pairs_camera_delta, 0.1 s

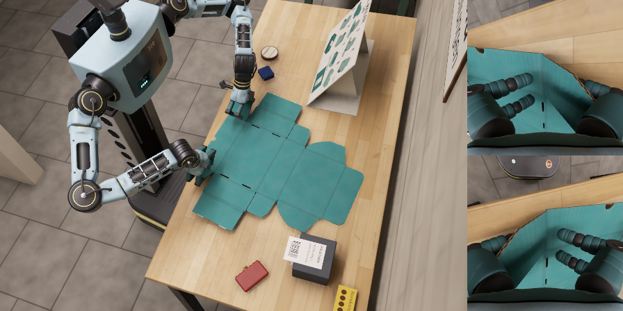R -100 46 1508, 26 24 94, 42 -90 12, 30, tips 19 -23 109, 19 23 109, -19 23 109, -19 -24 110. L 22 -149 1618, -7 76 64, 48 -54 69, 30, tips 19 24 109, 19 -23 109, -19 -23 109, -19 24 110. Base. Camera 2119, -10 -54 -84

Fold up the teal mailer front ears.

R: position x=+21 y=-39 z=+16 rotation rx=+3.8 ry=+1.3 rz=-1.3 thumb thumb_x=+0 thumb_y=+0 thumb_z=+0 index index_x=+0 index_y=+0 index_z=+0 middle middle_x=+0 middle_y=+0 middle_z=+0 ring ring_x=+0 ring_y=+1 ring_z=-1 | L: position x=-22 y=+32 z=-25 rotation rx=-3.8 ry=-1.4 rz=+1.3 grip=+1 index index_x=+0 index_y=-1 index_z=+1 middle middle_x=+0 middle_y=+0 middle_z=+0 ring ring_x=+0 ring_y=-1 ring_z=+0 | base forward=+0 left=+0 turn_left=+0.0
